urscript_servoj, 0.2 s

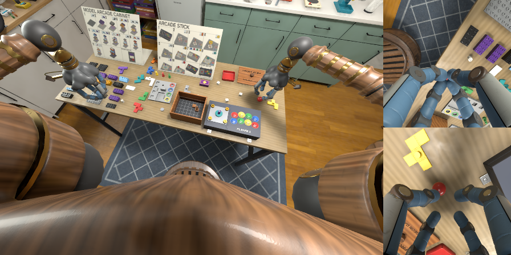R joints 64 83 -98 103 82 -84 -53, 647 -374 891, -1 1 -100, -6 100 1, 43, tips 0 -31 178, 31 0 179, 0 31 178, -31 0 179. L joints 95 88 -89 126 88 -92 -79, 454 518 989, 0 0 -100, 35 94 0, 5, tips 0 12 178, 13 0 177, 0 -12 178, -11 0 178. Torso joints 297. Base. Camera 85 16 1521, 41 4 -91, 11 -99 1
servoj([1.1110, 1.4469, -1.7043, 1.8035, 1.4360, -1.4675, -0.9212]) # right
rq_move(199) # right
set_thumb([0.000, -0.031, 0.178]) # right
set_index([0.031, 0.000, 0.179]) # right
set_middle([0.000, 0.031, 0.178]) # right
set_ring([-0.031, 0.000, 0.179]) # right
servoj([1.6573, 1.5331, -1.5602, 2.2018, 1.5446, -1.6042, -1.3855]) # left
rq_move(249) # left
set_thumb([0.000, 0.012, 0.178]) # left
set_index([0.013, 0.000, 0.177]) # left
set_middle([0.000, -0.012, 0.178]) # left
set_ring([-0.011, 0.000, 0.178]) # left
set_torso([0.297])
set_base([0.000, 0.000, 0.0000])

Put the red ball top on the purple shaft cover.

servoj([1.1107, 1.4473, -1.7059, 1.7655, 1.4287, -1.4626, -1.0108]) # right
rq_move(200) # right
set_index([0.030, 0.000, 0.179]) # right
set_middle([0.000, 0.030, 0.178]) # right
rq_move(255) # left
set_thumb([0.000, 0.010, 0.177]) # left
set_index([0.010, 0.000, 0.177]) # left
set_middle([0.000, -0.009, 0.177]) # left
set_ring([-0.008, 0.000, 0.176]) # left
set_base([0.000, 0.000, -0.0001])
